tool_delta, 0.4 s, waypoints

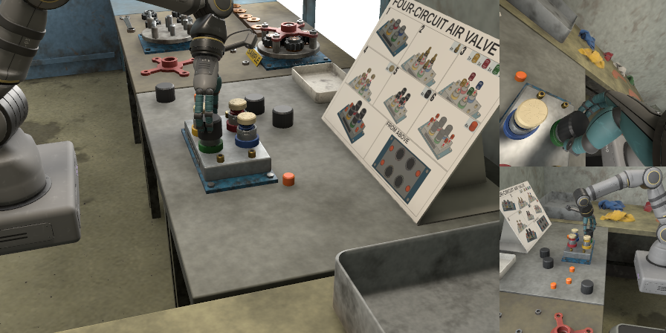R -85 461 1008, 0 100 1, -19 1 -98, 49, tips 12 8 105, 20 70 105, 5 70 106. Base. Camera 562, -1 49 87, 100 2 0

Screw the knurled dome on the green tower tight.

R499500500499499386505t500498500i500502500m501503499 B500500500
